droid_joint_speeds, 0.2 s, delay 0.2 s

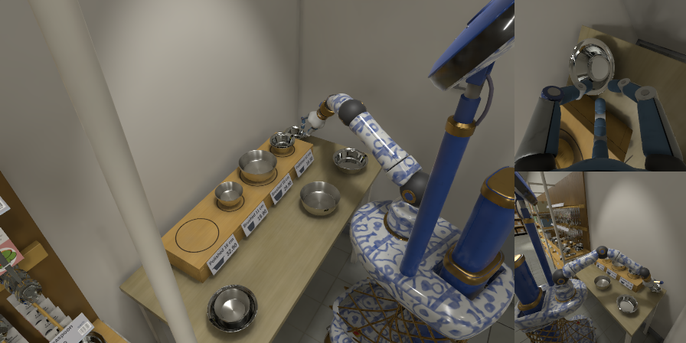R joints -4 62 -39 70 -102 -44 -74, 761 -141 89, 57 11 -82, -80 -16 -58, 27, tips 0 -22 147, 19 11 146, -19 11 147. Torso joints 528. Camera -367 872 1107, 65 -41 -65, -57 -82 -5

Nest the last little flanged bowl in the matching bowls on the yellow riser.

[0.05, 0.25, 0.02, -0.28, 0.00, 0.03, 0.12, 0.81, 0.000, 0.000, 0.000, 0.000, 0.000, 0.000, 0.000, 0.000, 0.000, 0.000]
